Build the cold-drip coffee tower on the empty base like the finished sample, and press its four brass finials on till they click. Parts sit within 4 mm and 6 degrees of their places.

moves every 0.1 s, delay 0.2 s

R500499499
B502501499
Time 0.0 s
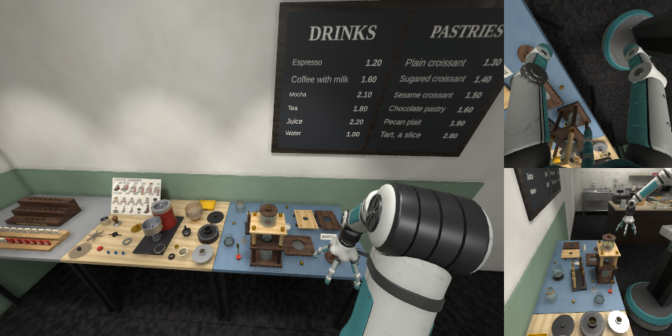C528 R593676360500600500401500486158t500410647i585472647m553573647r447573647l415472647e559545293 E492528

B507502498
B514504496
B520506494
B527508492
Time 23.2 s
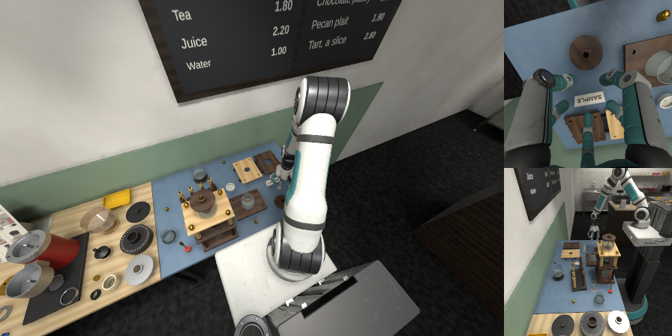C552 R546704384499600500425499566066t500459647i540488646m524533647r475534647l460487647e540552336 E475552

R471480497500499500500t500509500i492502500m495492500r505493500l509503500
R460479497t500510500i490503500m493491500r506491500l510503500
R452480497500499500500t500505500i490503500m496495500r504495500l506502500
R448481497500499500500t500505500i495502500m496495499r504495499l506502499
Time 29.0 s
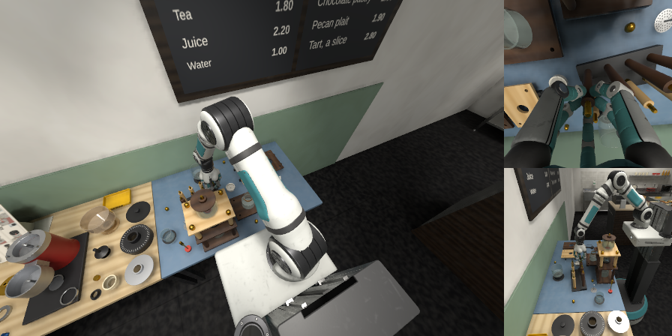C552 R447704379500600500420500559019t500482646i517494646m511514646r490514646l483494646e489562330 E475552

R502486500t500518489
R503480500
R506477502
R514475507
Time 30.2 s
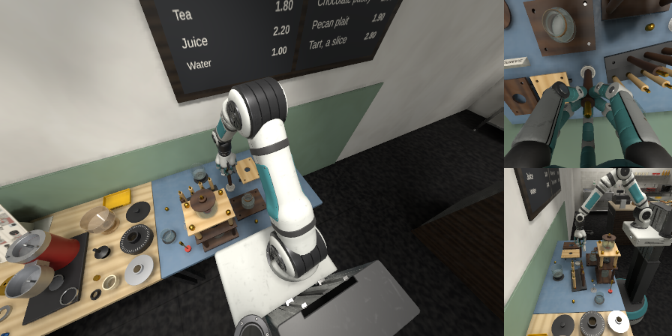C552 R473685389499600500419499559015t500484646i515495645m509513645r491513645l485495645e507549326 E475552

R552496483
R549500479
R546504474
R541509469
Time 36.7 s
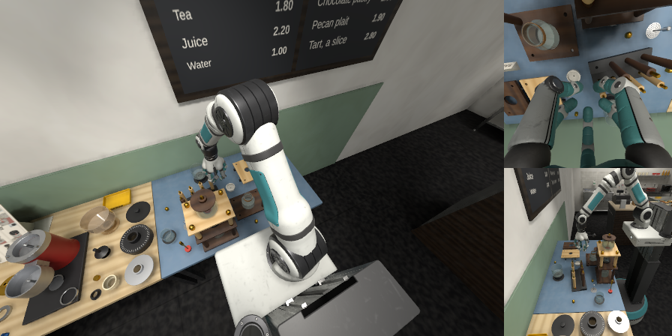C552 R454682379501600500419500559037t500474647i526492647m516522647r484521646l475492646e500548321 E475552

R467507484500501501500
R477512489
R488515494
R497515497
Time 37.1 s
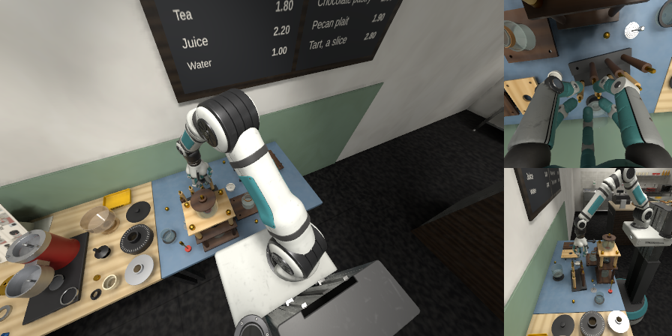C552 R437684373500600500420500559037t500474647i526492647m516522647r484521646l475492646e492552320 E475552

hold
R501501499
hold
hold
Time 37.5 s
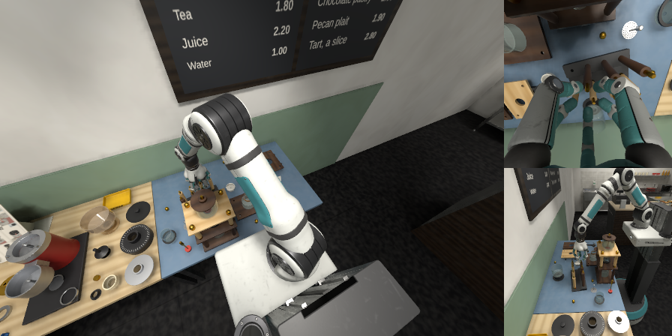C552 R435690371500600500420500560037t500474647i526492647m516522647r484521646l475492646e488555321 E475552

R502508500
R503518500
R502524499
R501524499
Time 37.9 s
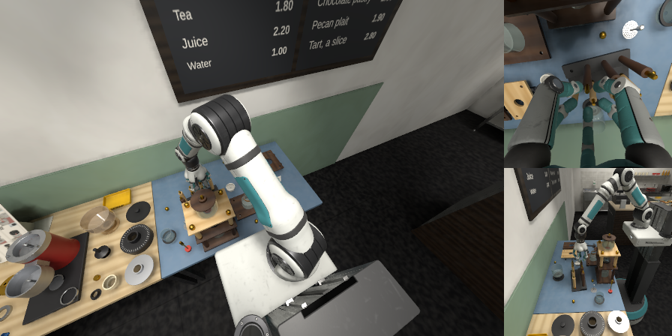C552 R434692372500600500420500559037t500474647i526492647m516522647r484521646l475492646e487556322 E475552

R502522499
R502518499
R502510499
hold
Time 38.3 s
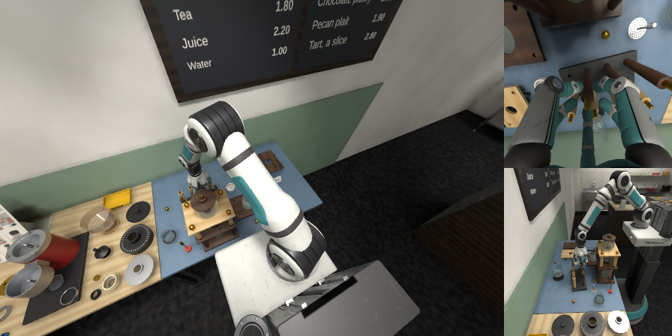C552 R435703371500600500420500559037t500474647i526492647m516522647r484521646l475492646e484562325 E475552

hold
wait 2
Rt500502500i498500500m499499500l501500500
Rt500505500i495502500m497496500r502497500l504501500
Rt500508500i492503500m495493500r505494500l507503500
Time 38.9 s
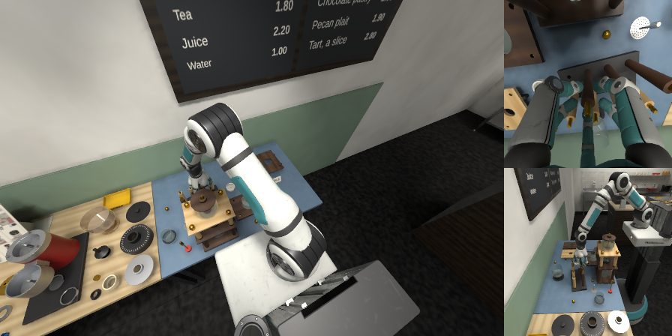C552 R435704371500600500420500559037t500474647i525492647m516522647r484521646l475492646e483563326 E475552

Rt500510500i490503500m494491500r506491500l510503500
Rt500505500i495502500m497496500r504494500l504502500
Rt500504500i495501500m497496500r503496500l505501500
Rt500504498i495502497m496495497r503496498l505501498
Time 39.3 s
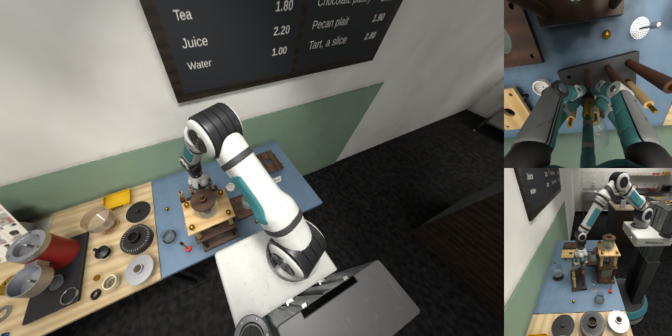C552 R435704371500600500420500559021t500483647i518494647m511515647r489515647l482494647e483563326 E475552

Rt500512493i484505490m490486490r509488491l515505491
Rt500518489i476508483m485479483r515480484l523508484
Rt500519488i475508482m484478481r516478481l525508482
R501497500
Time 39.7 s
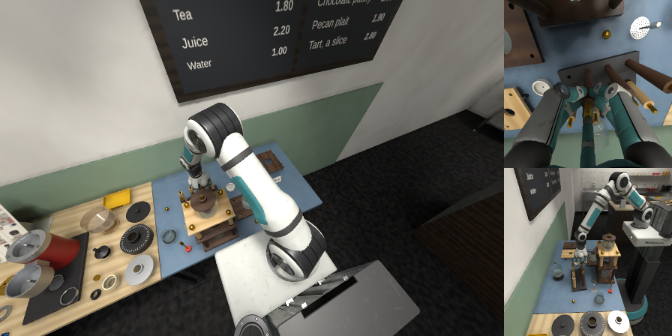C552 R435704371500600500420500559017t500484646i515495646m510513646r490514646l484495646e483563326 E475552

R501490500
R502482500
R505479501
R510479505
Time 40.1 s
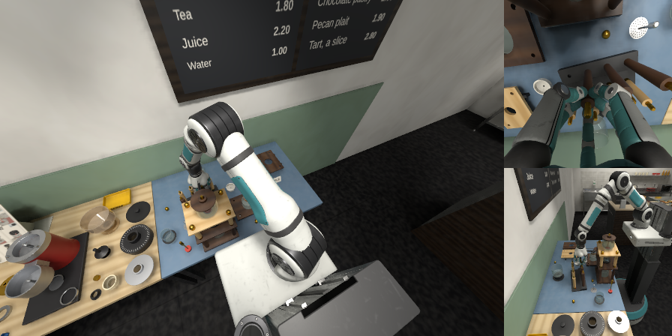C552 R435702371500600500420500559016t500485646i514495646m509512646r491514646l484495645e483562326 E475552

R520481513
R531484520
R541489525
R546493528500499500500
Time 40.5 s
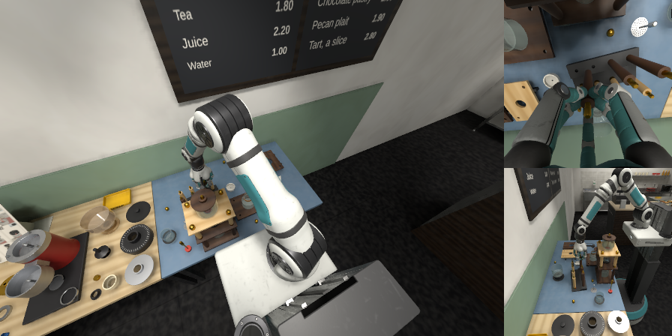C552 R441694376500600500420500559015t500485646i514495646m509512646r491514646l484495645e488557324 E475552

R549495527
R552496522
R554497516
R555497510
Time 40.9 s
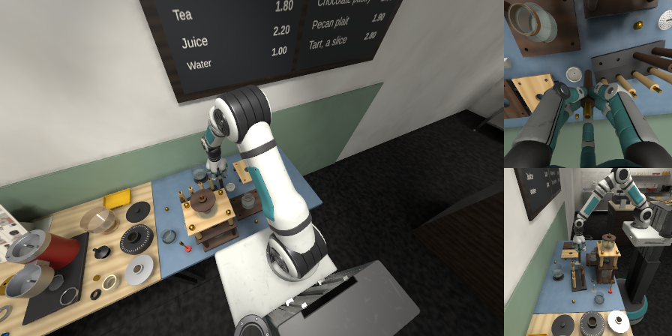C552 R460691387499600500419500559015t500485646i514495646m509512646r491514646l484495645e498554328 E475552

R556498504t500519488i476508483r514478482
R557499498
R556501493500499499500
R553503491
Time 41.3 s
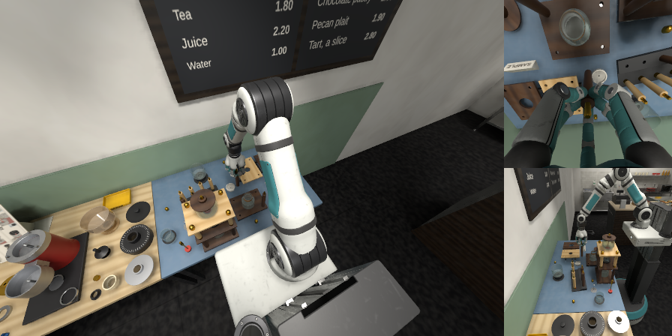C552 R481691391499600500419499559015t500485646i514495646m509512646r491514646l484495645e509551330 E475552

R544507492
R534511494
R520515496
R509515497
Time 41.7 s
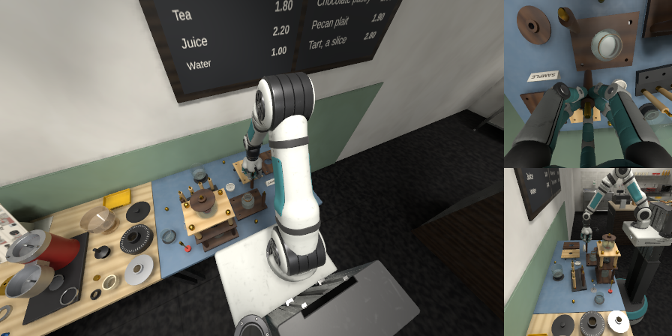C552 R504693388499600500419500558015t500485646i514495646m509512646r490513646l484495645e519548330 E475552

R503509499
R501502499
hold
Rm483480482
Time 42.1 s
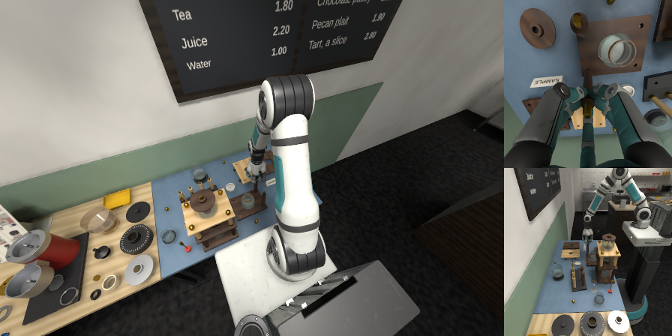C552 R508698387500600500419500558015t500485646i514495646m509512646r490513646l484495645e520550333 E475552

hold
hold
R501500499
R501502499
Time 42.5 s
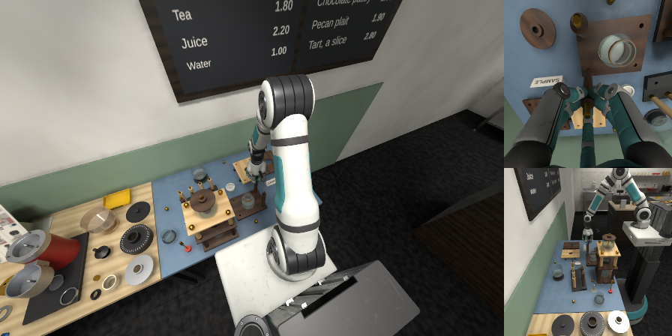C552 R508698387500600500419500558015t500485646i514495646m509513646r490513646l484495645e520550333 E475552

R501504498
R501505499i477508484m484479483r514477482
R501505499
R501505499
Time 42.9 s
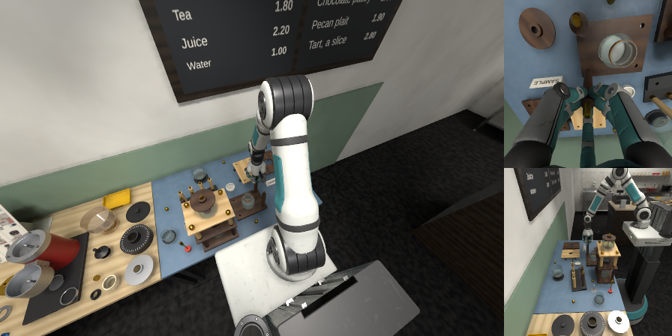C552 R508700387500600500419500558015t500485646i514495646m509513646r490513646l484495645e520551334 E475552

R500505499
R500505499
R501504499
R501504499
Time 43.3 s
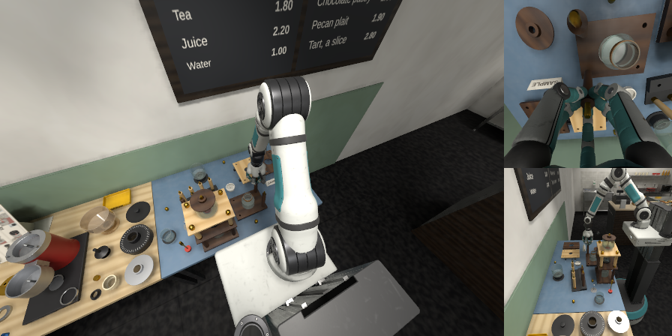C552 R508702387500600500419500558015t500485646i514495646m509513646r490513646l484495645e520552335 E475552

R501504499
hold
R501501499
hold
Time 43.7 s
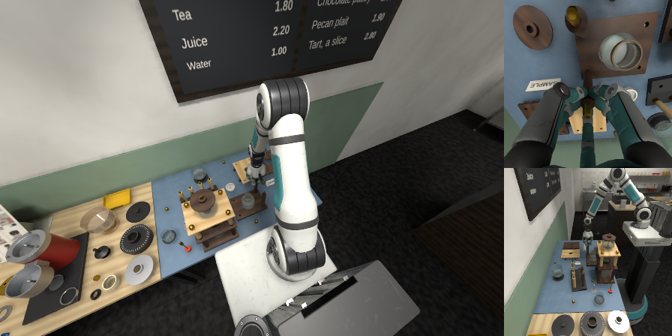C552 R508704387500600500419500558015t500485646i514495646m509513646r490513646l484495645e519553337 E475552

hold
R501499499
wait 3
Rt500515491i482506489m487484488r511482487l519507488
Rt500505498i494502497m495494497r504494497l507502497
Rt500499500i501500500m501500500r499500500l499500500
hold
Rt500499499m500500499r500500499l500500499
Ri500500499m500501499r500500499l500500499
